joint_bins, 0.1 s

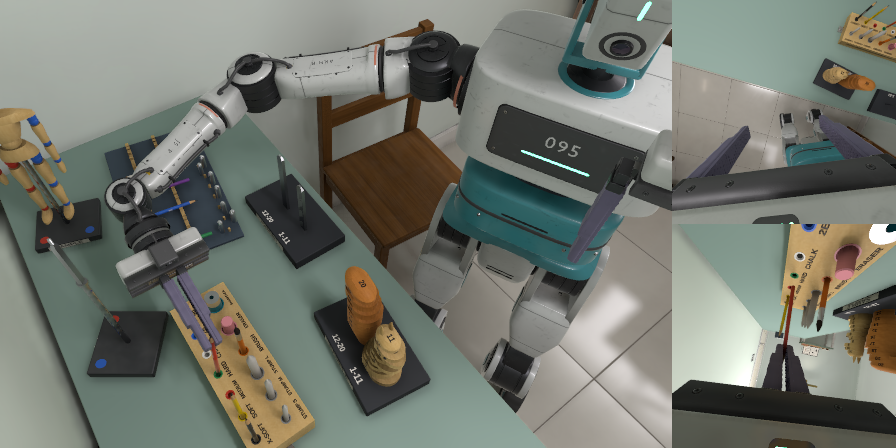R joints 71 65 -79 61 -20 69 82, 583 -335 178, 38 86 -33, -92 38 -7, 6. L joints 152 28 -111 93 143 -100 59, 349 128 418, 0 0 -100, 0 -100 0, 128. Torso joints 357. Base. Camera 761 -12 884, -52 -31 -80, -51 86 0

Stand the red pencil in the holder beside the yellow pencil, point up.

126 123 129 122 131 129 127 0 128 128 128 128 128 128 128 255 128 128 128 128
